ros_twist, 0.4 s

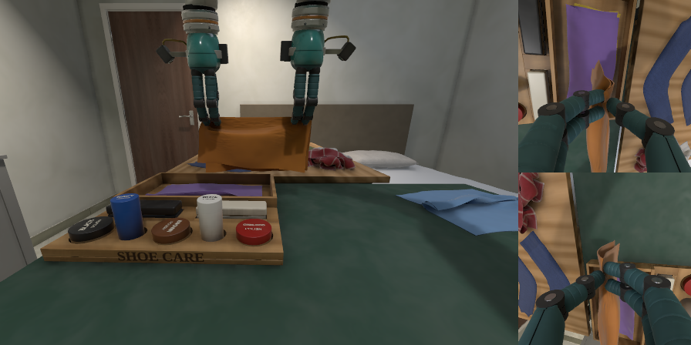R 620 -85 991, 27 0 -96, -96 0 -27, 0, tips 0 -8 145, 12 7 146, -12 7 146. L 626 100 988, 26 0 -96, 96 1 26, 1, tips 0 11 146, 12 -7 146, -12 -7 146. Base. Head 0 15. Camera 192 0 984, 97 0 -26, 0 -100 0

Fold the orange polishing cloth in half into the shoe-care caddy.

right_twist: {linear: {x: 0.068, y: 0.133, z: -0.002}, angular: {x: 0.01, y: -0.13, z: 0.00}}
right_gripper: {position: 0.000}
right_thumb: {thumb_x: 0.000, thumb_y: 0.000, thumb_z: 0.000}
right_index: {index_x: 0.000, index_y: 0.000, index_z: 0.000}
right_middle: {middle_x: 0.000, middle_y: 0.000, middle_z: 0.000}
left_twist: {linear: {x: 0.069, y: 0.129, z: -0.002}, angular: {x: 0.00, y: -0.16, z: 0.00}}
left_gripper: {position: 0.000}
left_thumb: {thumb_x: 0.000, thumb_y: 0.000, thumb_z: 0.000}
left_index: {index_x: 0.000, index_y: 0.000, index_z: 0.000}
left_middle: {middle_x: 0.000, middle_y: 0.000, middle_z: 0.000}
cmd_vel: {linear: {x: 0.000, y: 0.000}, angular: {z: 0.000}}
head: {pan: 0.00, tilt: 0.00}
